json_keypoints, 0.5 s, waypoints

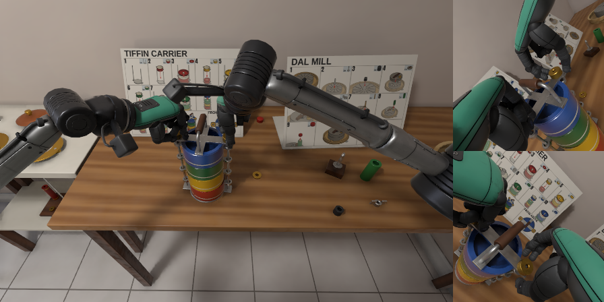R 475 -4 218, 0 -1 -100, 99 14 0, 36, tips 15 22 124, 24 72 125, 7 73 125, -10 40 66, -22 39 59. L 480 100 212, 26 -26 -93, -66 66 -36, 0, tips 21 -44 80, 17 -51 125, 7 -44 75, -10 -40 66, -22 -39 59. Base. Head 0 42. Camera 110 -1 543, 70 0 -72, 0 -100 0
{"right": {"points": [475.2, -3.0, 338.0, 447.3, -7.8, 218.1, 502.7, -0.2, 218.0], "thumb": [15.1, 21.5, 123.9], "index": [23.9, 72.4, 125.1], "middle": [6.8, 72.5, 124.7], "ring": [-9.9, 40.2, 66.1], "little": [-21.6, 38.7, 59.3]}, "left": {"points": [449.2, 130.3, 324.1, 473.4, 106.1, 208.6, 486.6, 92.9, 215.8], "thumb": [21.0, -43.9, 80.3], "index": [16.7, -50.7, 125.3], "middle": [6.6, -43.5, 74.8], "ring": [-10.0, -40.2, 66.5], "little": [-21.9, -38.7, 59.3]}, "base": [0.0, 0.0, 0.000], "head": [0.000, 0.734]}

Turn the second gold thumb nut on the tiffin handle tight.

{"right": {"points": [476.7, -3.7, 337.6, 450.2, -16.0, 217.8, 502.3, 7.5, 217.5], "thumb": [14.7, 22.0, 123.9], "index": [24.0, 73.0, 125.1], "middle": [6.8, 72.6, 124.7], "ring": [-10.0, 40.5, 65.5], "little": [-21.5, 39.5, 59.0]}, "left": {"points": [451.3, 130.0, 313.6, 473.5, 107.6, 197.5, 486.8, 94.3, 204.3], "thumb": [21.0, -44.0, 80.3], "index": [16.7, -51.6, 125.3], "middle": [6.1, -43.3, 75.1], "ring": [-10.0, -39.9, 66.3], "little": [-22.1, -38.4, 59.8]}, "base": [-0.2, -0.1, 0.000]}
